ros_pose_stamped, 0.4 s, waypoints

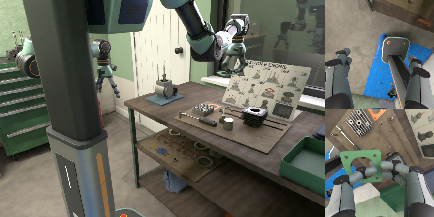R 618 -281 266, 0 0 -100, 72 -69 0, 7, tips 0 -14 130, 12 9 131, -12 10 131. L 274 261 170, 0 0 -100, 0 -100 0, 126, tips 0 75 145, 12 -74 147, -12 -74 147. Base. Camera -447 -603 540, 75 53 -40, 57 -82 -2
right_pose: {position: {x: 0.6181, y: -0.2808, z: 0.2656}, orientation: {x: -0.920, y: -0.392, z: 0.001, w: 0.000}}
right_gripper: {position: 0.0068}
right_thumb: {thumb_x: 0.0000, thumb_y: -0.0144, thumb_z: 0.1296}
right_index: {index_x: 0.0115, index_y: 0.0094, index_z: 0.1311}
right_middle: {middle_x: -0.0115, middle_y: 0.0096, middle_z: 0.1308}
left_pose: {position: {x: 0.2735, y: 0.2606, z: 0.1698}, orientation: {x: 1.000, y: 0.002, z: 0.001, w: 0.000}}
left_gripper: {position: 0.1261}
left_thumb: {thumb_x: 0.0000, thumb_y: 0.0751, thumb_z: 0.1455}
left_index: {index_x: 0.0115, index_y: -0.0741, index_z: 0.1465}
left_middle: {middle_x: -0.0115, middle_y: -0.0741, middle_z: 0.1465}
base: {forward: 0.0000, left: 0.0000, turn_left: 0.000}

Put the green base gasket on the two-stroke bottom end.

right_pose: {position: {x: 0.6205, y: -0.2830, z: 0.2632}, orientation: {x: -0.920, y: -0.392, z: 0.002, w: 0.001}}
right_gripper: {position: 0.0000}
right_thumb: {thumb_x: 0.0000, thumb_y: -0.0106, thumb_z: 0.1276}
right_index: {index_x: 0.0115, index_y: 0.0054, index_z: 0.1280}
right_middle: {middle_x: -0.0115, middle_y: 0.0067, middle_z: 0.1294}
left_pose: {position: {x: 0.2760, y: 0.2578, z: 0.1692}, orientation: {x: 1.000, y: 0.002, z: 0.001, w: 0.001}}
base: {forward: 0.0239, left: 0.0269, turn_left: 0.130}
